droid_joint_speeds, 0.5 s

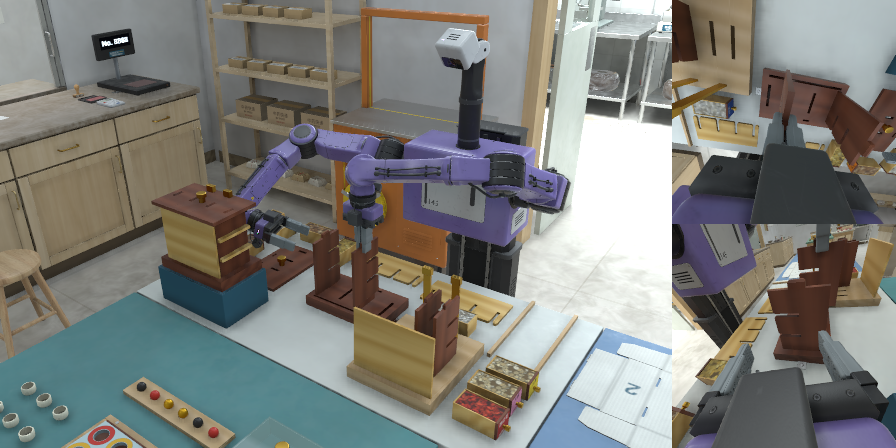R joints 131 79 23 85 31 -120 -79, 387 -365 157, -26 93 -25, 96 27 0, 94. L joints 119 0 76 81 91 100 -137, 436 -95 232, -1 1 -100, -2 -100 -1, 8. Torso joints 715. Base. Camera 1616 731 1009, -71 -55 -44, -60 80 -3

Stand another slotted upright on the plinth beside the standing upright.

[0.00, 0.00, 0.00, 0.00, -0.01, 0.01, 0.00, 0.00, -0.05, -0.45, 0.06, -0.39, 0.00, 0.04, 0.07, 1.00, 0.000, 0.000, 0.000, 0.000]
